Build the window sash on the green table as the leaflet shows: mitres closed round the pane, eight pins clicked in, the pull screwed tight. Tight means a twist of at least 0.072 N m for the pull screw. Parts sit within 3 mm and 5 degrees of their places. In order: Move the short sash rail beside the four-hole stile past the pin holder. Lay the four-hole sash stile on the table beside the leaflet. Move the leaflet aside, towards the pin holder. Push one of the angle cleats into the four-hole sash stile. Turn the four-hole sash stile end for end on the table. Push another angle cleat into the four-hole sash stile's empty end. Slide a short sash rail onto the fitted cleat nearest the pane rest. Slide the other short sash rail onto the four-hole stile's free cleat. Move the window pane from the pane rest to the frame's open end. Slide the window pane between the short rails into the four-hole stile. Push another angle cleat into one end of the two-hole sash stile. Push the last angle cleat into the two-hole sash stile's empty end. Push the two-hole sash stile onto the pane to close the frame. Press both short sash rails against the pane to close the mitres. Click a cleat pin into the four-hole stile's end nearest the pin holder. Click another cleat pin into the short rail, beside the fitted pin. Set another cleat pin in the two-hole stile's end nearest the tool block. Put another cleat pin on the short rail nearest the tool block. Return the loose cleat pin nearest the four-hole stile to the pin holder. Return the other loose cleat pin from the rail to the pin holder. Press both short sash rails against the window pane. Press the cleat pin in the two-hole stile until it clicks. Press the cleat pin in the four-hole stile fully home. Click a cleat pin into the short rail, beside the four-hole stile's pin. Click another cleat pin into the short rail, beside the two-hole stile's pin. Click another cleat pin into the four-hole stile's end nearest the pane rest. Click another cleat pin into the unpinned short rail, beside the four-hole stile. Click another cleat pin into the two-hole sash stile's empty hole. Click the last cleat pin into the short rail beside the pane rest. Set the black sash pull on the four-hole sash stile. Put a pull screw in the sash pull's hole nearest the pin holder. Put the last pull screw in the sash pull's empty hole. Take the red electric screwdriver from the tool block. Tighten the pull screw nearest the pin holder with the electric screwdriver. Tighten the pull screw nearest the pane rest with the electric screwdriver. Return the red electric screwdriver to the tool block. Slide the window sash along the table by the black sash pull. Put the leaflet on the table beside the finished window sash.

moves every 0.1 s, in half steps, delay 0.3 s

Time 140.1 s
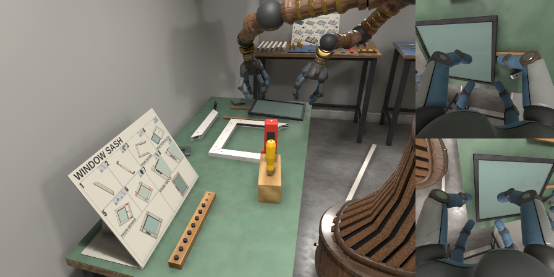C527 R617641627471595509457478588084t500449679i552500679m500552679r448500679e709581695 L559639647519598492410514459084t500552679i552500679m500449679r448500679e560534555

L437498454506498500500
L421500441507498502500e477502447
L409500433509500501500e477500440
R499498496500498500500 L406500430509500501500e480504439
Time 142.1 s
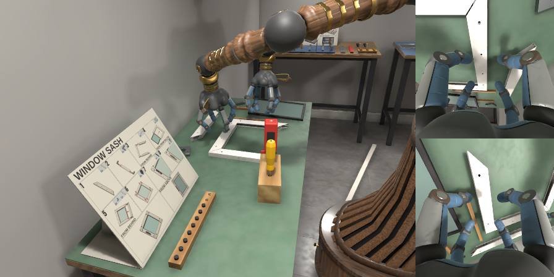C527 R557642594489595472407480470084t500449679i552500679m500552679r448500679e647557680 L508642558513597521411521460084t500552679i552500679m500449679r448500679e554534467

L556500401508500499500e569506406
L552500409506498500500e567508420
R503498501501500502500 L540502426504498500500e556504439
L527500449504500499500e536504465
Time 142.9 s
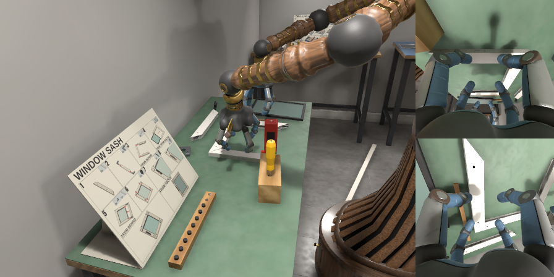C527 R552642592488594468411476461084t500449679i552500679m500552679r448500679e643557676 L526642519511594532411524461084t500552679i552500679m500449679r448500679e581534425

Le497502503
hold
hold
hold
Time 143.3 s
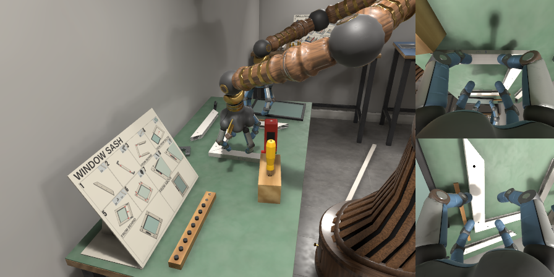C527 R552642592488594468411476461084t500449679i552500679m500552679r448500679e643557676 L526642519511594532411524461084t500552679i552500679m500449679r448500679e582534424

L503498503
R503498503 L504498505
hold
R505498502
hold
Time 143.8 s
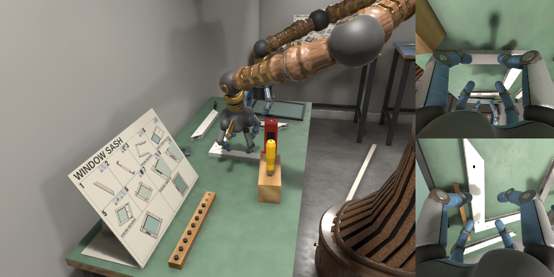C527 R552642592488594468411476461084t500449679i552500679m500552679r448500679e643557676 L526642519512594532411524461084t500552679i552500679m500449679r448500679e582534424

hold
R500522500 L503522503
R497546499 L506544504500498500500
R499550498 L506548504
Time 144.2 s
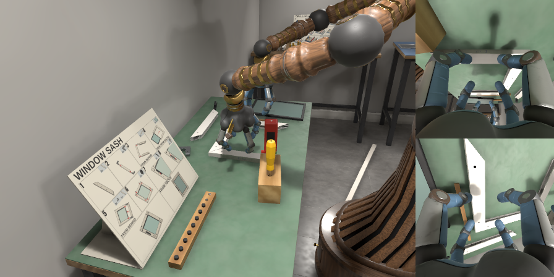C527 R553642592488594468411476461084t500449679i552500679m500552679r448500679e644557677 L526642519512594532411524462084t500552679i552500679m500449679r448500679e582534424

R502540499498498501500 L503540501e493524516
R501524497 L503524503
R500508496 L507510506
R500500494 L509502507
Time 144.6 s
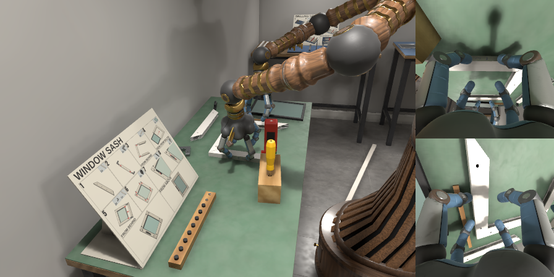C527 R552651592489594468411476461084t500449679i552500679m500552679r448500679e644561674 L527651520512594533411525461084t500552679i552500679m500449679r448500679e582540426

R500498494 L507500506
L504498505
L503498503500498500500
Rr501501500
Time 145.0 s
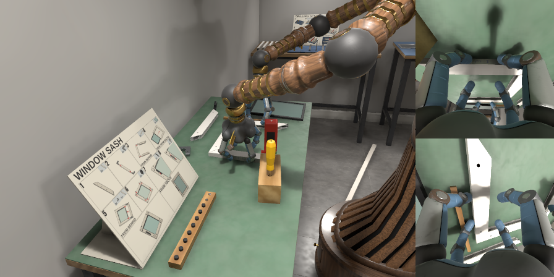C527 R551653591489594467411476461084t500448679i552500679m500552679r448500679e644563672 L527654521511594533411524461084t500552679i552500679m500449679r448500679e581541427

hold
R503496501 L502496499
R504484505 L500486494
R508468510r501501499 L498474490
R513446512502504499500e500472522 L500450494
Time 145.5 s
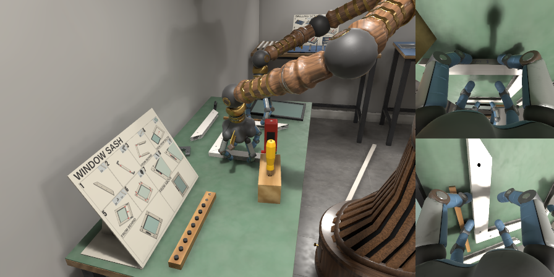C527 R551653591489594467411476461084t500448679i552500679m500552679r448499679e643563672 L528654521511594533412524460084t500552679i552500679m500449679r448500679e581541427

R526436516503514497500e507472528 L506434509498500501500
R556456527506534493500r499500500e544514534 L515448550496502500500
R588486543507556491500e573542542 L526472595490502497500e437480559
R603500550507568491500 L530488615488502498500e424488581
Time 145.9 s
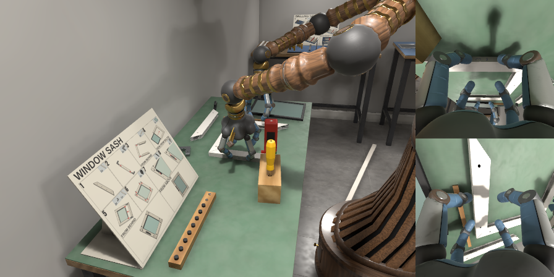C527 R552647592488594468411476462084t500448679i552500679m500552679r449500678e644560675 L527648520511594533412524460084t500552679i552500679m500449679r448500679e582538425

R605500553507572491500 L528496616488502498500e429498588
R610502551506576493500 L531498617490502497500e433506597
R617504551507578497500 L532498619490502497500e435506607
R619502552506580500500 L532496621489502500500e438504617
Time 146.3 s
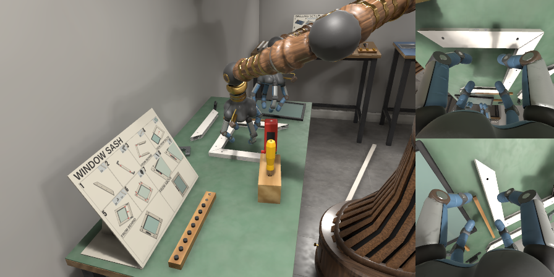C527 R569641601483596478402482497084t500449679i552500679m500552679r448500678e659565685 L531641537512596527411523459084t500552679i552500679m500449679r448500679e571532435

R617502553503580503500 L532496625489502500500e446508624
R605502549502572506500e608546503 L532496625488504498500e452510630
R590504542502560506500e591530501 L532498625490504497500e461508636
R568504531501546504500e568522497 L531498623491502499500e470508638
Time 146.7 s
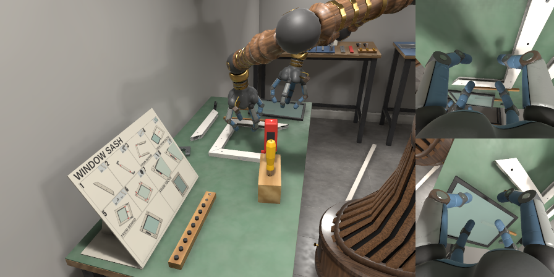C527 R593642613476597494417483552084t500449679i552500679m500552679r448500678e683575692 L537641563514597518411521459084t500552679i552500679m500449679r448500679e557532458

R547502522501532504500e549516494 L530498621489502500500e480508641
R528502511501518502500e526510494 L530498621489502500500e490510644
L530496621491502499500e501508644
L530496621491502499500e512512646
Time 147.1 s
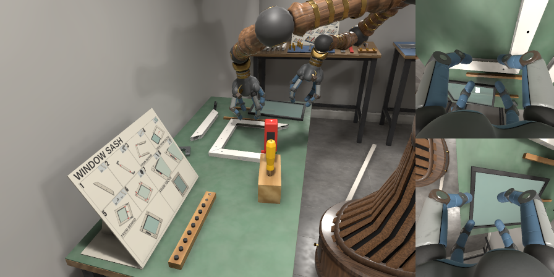C527 R612642623471595506450479584084t500449679i552500679m500552679r448500678e705583693 L544641590516598510411519459084t500552679i552500679m500449679r448500679e549534487

R502498499 L530498621488502498500e525512651
L531498617489502500500e535512645
L530496609492502501500e542508634
L525496585494500500500e541506611
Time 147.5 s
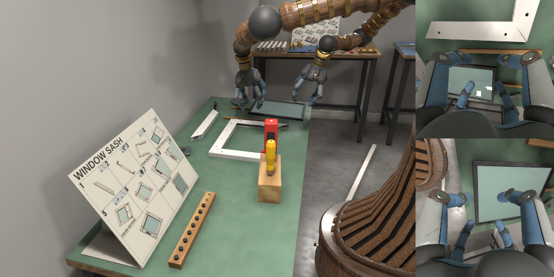C527 R615642625470595509457479588084t500449679i552500679m500552679r448500678e709584692 L550641617518598501410517459084t500552679i552500679m500449679r448500679e548535519

L517498560496500501500e535506579
L508498531
hold
L498498494502500499500
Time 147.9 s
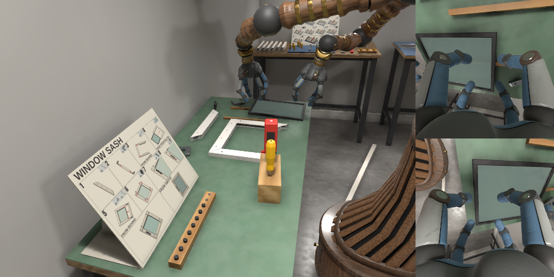C527 R615642625471595509457479588084t500449679i552500679m500552679r448500678e708584692 L557641641520598492410515459084t500552679i552500679m500449679r448500679e557537548

hold
L501498497
hold
hold
